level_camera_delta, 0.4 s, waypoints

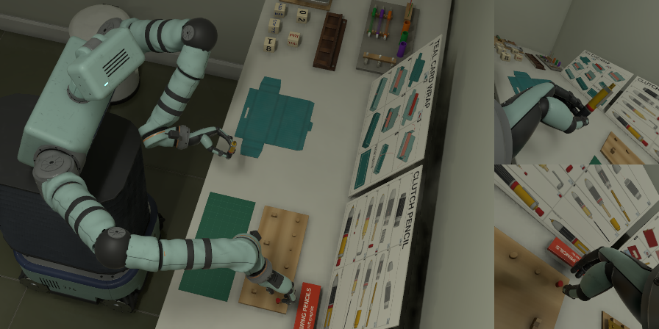R 117 1717 709, -1 100 0, 91 1 -40, 24, tips 13 21 105, 18 57 105, 4 57 105. L -12 1657 1089, 75 26 -61, -63 1 -77, 10, tips 13 -28 104, 19 -50 105, 4 -51 105. Base. Camera 1777, 2 84 54, 100 -2 0

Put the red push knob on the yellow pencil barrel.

R503539501500501499501t500500500m500501500 L500500500500500500490t504477491i497515494m500507497 B500500500
